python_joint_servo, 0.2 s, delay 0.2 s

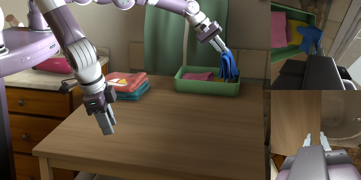R joints 23 23 58 59 29 38 -54, 503 -300 921, 21 24 -95, 17 -96 -20, 30. L joints 21 77 9 22 25 34 53, 755 401 970, 67 0 -75, 75 1 67, 9. Torso joints 755. Base. Camera 850 -1221 1383, -26 90 -34, 96 28 -1
right.servo_j([0.395, 0.398, 1.008, 1.025, 0.511, 0.666, -0.945])
right.gripper.move(0.030)
left.servo_j([0.371, 1.337, 0.162, 0.391, 0.438, 0.599, 0.925])
left.gripper.move(0.009)
torso.move(0.755)
base.move(0.000, 0.000, 0.000)

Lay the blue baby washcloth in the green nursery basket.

left.servo_j([0.376, 1.274, 0.261, 0.417, 0.501, 0.539, 0.855])
left.gripper.move(0.006)
